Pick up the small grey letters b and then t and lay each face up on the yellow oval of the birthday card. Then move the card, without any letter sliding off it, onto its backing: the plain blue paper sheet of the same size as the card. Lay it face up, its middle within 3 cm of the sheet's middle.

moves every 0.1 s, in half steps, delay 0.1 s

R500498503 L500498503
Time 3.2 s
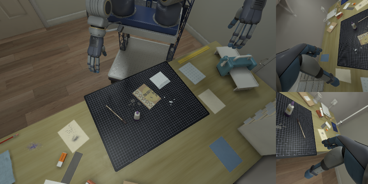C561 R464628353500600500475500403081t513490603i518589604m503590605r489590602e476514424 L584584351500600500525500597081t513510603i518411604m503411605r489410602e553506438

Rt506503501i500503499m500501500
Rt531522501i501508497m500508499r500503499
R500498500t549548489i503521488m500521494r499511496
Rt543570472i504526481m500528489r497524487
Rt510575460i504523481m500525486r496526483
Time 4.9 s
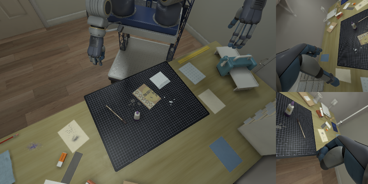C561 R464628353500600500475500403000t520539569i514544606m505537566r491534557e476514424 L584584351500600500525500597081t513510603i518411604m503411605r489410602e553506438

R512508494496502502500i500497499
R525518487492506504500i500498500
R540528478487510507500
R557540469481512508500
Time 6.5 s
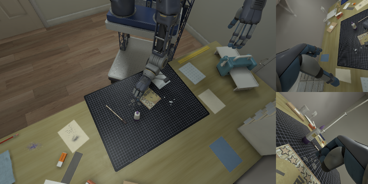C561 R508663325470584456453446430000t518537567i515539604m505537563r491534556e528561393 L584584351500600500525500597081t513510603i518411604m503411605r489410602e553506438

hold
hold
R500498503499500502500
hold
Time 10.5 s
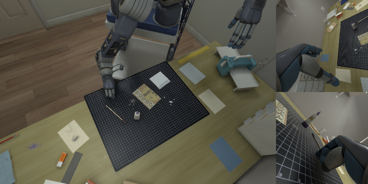C561 R474670330514583445521444420000t518537567i515540604m505537563r491534556e501575377 L584584351500600500525500597081t513510603i518411604m503411605r489410602e553506438

R450498479500464500500
R445498472501470498500
R443500468500474500500e446532491
R444498464500478500500e449534493
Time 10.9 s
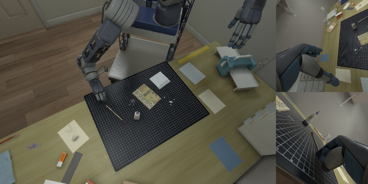C561 R464670325527583451539444427000t518537567i515540604m505537563r491534556e488581374 L584584351500600500525500597081t513510603i518411604m503411605r489410602e553506438

R447498466500482500500i500499500e450530496
R452498470500486500500e453526499
R461498475500490500500i500498499e460526499
R468500480498494499500i500499499
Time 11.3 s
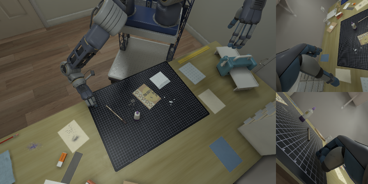C561 R453670318532583455548444432000t518537567i514540605m505537563r491534556e478588373 L584584351500600500525500597081t513510603i518411604m503411605r489410602e553506438

R472498483
R475498486i499503501
R482498491i500501500
R489498494i499503501
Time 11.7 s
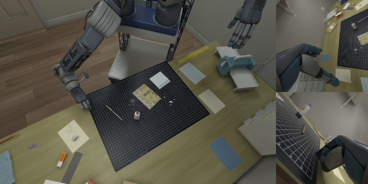C561 R447670315534583455549444434000t518537567i514541604m505537563r491534556e472591373 L584584351500600500525500597081t513510603i518411604m503411605r489410602e553506438

R494498498i500497499
Ri501496498
R500492500503500502500i501494498
R500484500508502503500i500498499
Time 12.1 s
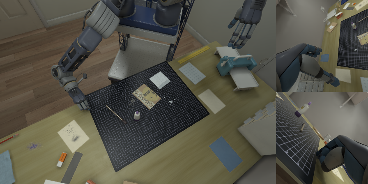C561 R446670314534583455549444433000t518537567i515539603m505537563r491534556e470592373 L584584351500600500525500597081t513510603i518411604m503411605r489410602e553506438

R501478498515502504500i500498500
R502476497525502504500i500502501
R504474495531504506500i500502501
R502474494535504507500i499503501
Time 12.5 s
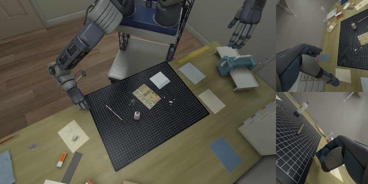C561 R446666314530589467550455426000t518537567i515538604m505537563r491534556e473587373 L584584351500600500525500597081t513510603i518411604m503411605r489410602e553506438

R502474494535504507500i500501501
R499476494532504507500i500501500
R501482496525504507500
R501488498516502505500
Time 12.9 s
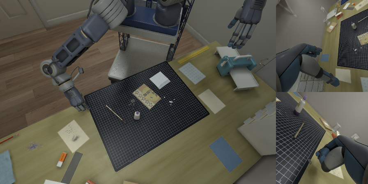C561 R446661313525596489549477416000t518537567i515539604m505537563r491534556e478581374 L584584351500600500525500597081t513510603i518411604m503411605r489410602e553506438

hold
Ri500501500
R499498502500500500500
Ri500501500
Ri499500500
R502500501497502500500e507508498
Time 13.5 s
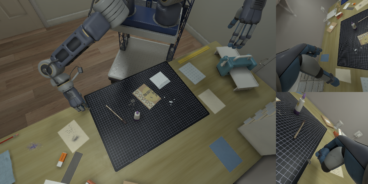C561 R446660313523597494549483415000t518537567i515537604m505537563r491534556e479580374 L584584351500600500525500597081t513510603i518411604m503411605r489410602e553506438

R502500504493504499500i500501501
R501504506488508499500i500502501
R498506506483512499500
R499510507478516498500
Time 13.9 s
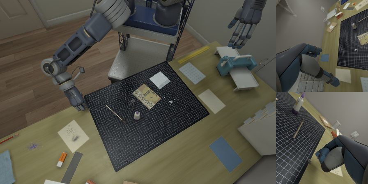C561 R446662313523596484544475414000t518537567i515540604m505537563r491534556e481580374 L584584351500600500525500597081t513510603i518411604m503411605r489410602e553506438

R501510508476518499500
R503512510473518499500
R501514508472518501500
R500514510472520501500
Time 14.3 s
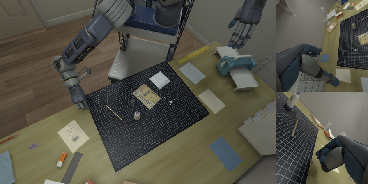C561 R446664314520591463532459415000t518537567i515540605m505537563r491534556e483580374 L584584351500600500525500597081t513510603i518411604m503411605r489410602e553506438

R501512508474518500500
R502510507478514498500
R501510506484510498500
R499510504492506501500e500518497
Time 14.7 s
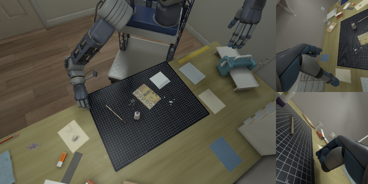C561 R446667315516584448523445420000t518537567i515540605m505537563r491534556e483583373 L584584351500600500525500597081t513510603i518411604m503411605r489410602e553506438

R500510503497502500500e507518498
R500510503e501512498
R499510502e498510499
Re496506499
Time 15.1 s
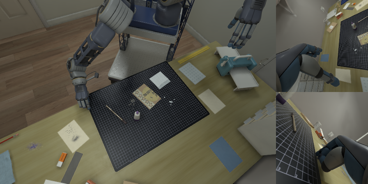C561 R446669315515583446522444420000t518537567i515540605m505537563r491534556e483585373 L584584351500600500525500597081t513510603i518411604m503411605r489410602e553506438

hold
R502498501
R502498501500498500500
R502498501500496500500i499500500
R500498503500492500500
